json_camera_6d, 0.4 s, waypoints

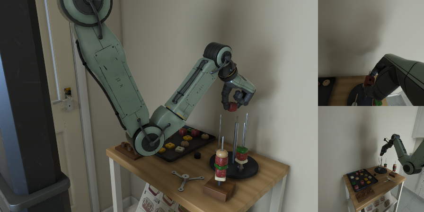R 284 -4 1010, -7 79 61, 97 -9 22, 16, tips 20 31 148, 21 78 150, 8 54 76, -14 51 67. Base. Camera 584, -1 -95 -32
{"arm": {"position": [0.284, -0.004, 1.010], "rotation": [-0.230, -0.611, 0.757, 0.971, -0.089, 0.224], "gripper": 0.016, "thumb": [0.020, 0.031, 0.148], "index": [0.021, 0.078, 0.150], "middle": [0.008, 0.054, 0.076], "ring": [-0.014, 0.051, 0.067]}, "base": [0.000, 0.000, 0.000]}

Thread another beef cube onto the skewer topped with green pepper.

{"arm": {"position": [0.314, 0.023, 0.946], "rotation": [-0.223, -0.612, 0.759, 0.973, -0.086, 0.216], "gripper": 0.001, "thumb": [0.020, 0.042, 0.146], "index": [0.022, 0.067, 0.147], "middle": [0.008, 0.054, 0.075], "ring": [-0.014, 0.051, 0.067]}, "base": [0.001, 0.000, 0.000]}
